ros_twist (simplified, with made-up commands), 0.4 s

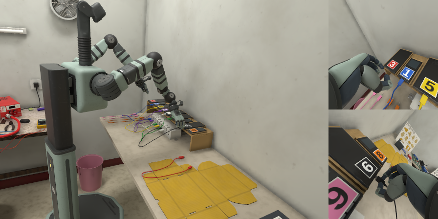R 492 -317 106, 10 -5 -99, -25 -97 3, 2, tips 14 28 91, 16 48 92, 6 38 53, -8 36 47. L 592 136 202, 41 -29 -87, -58 -82 0, 11, tips 14 -23 90, 15 -56 92, 5 -36 62, -8 -34 55. Base. Camera -411 -1117 647, 65 68 -33, 74 -67 8

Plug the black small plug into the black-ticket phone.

right_twist: {linear: {x: 0.005, y: 0.000, z: 0.000}, angular: {x: -0.02, y: -0.01, z: -0.05}}
right_gripper: {position: 0.000}
right_thumb: {thumb_x: 0.000, thumb_y: 0.000, thumb_z: 0.000}
right_index: {index_x: 0.000, index_y: 0.000, index_z: 0.000}
right_middle: {middle_x: 0.000, middle_y: 0.000, middle_z: 0.000}
right_ring: {ring_x: 0.000, ring_y: 0.000, ring_z: 0.000}
left_twist: {linear: {x: 0.000, y: -0.001, z: 0.000}, angular: {x: 0.00, y: 0.00, z: 0.00}}
left_gripper: {position: 0.011}
left_thumb: {thumb_x: 0.000, thumb_y: 0.000, thumb_z: 0.000}
left_index: {index_x: 0.000, index_y: 0.000, index_z: 0.000}
left_middle: {middle_x: 0.000, middle_y: 0.000, middle_z: 0.000}
left_ring: {ring_x: 0.000, ring_y: 0.000, ring_z: 0.000}
cmd_vel: {linear: {x: 0.000, y: 0.000}, angular: {z: 0.000}}
